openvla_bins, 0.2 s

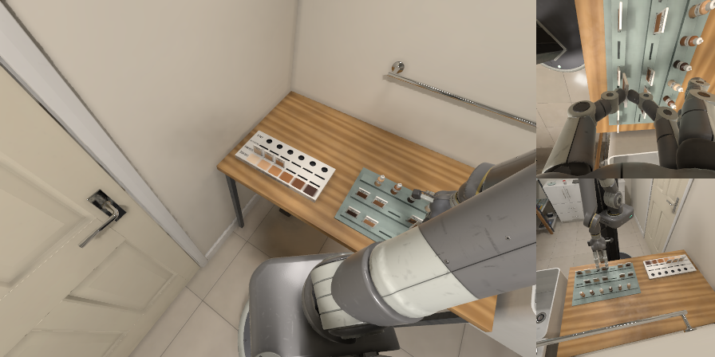R 493 145 751, 7 47 88, 56 -75 35, 0, tips 0 -11 175, 30 108 170, 0 11 178, -30 110 169. Base. Camera 894, 0 -55 -84

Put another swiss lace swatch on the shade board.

92 104 143 128 128 128 0 128 128 128 128 128 128 128 128 128 128 126 129 128 128 128
